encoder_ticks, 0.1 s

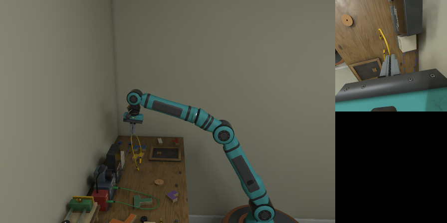R joints 5 25 49 1 100 87, 890 -69 1126, 10 0 -100, 99 -4 10, 3. Camera 694 1312 1731, -1 -95 -32, -100 1 2
2104,2330,2611,2056,3184,3041,3

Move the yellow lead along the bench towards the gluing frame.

2102,2326,2631,2051,3174,3043,0
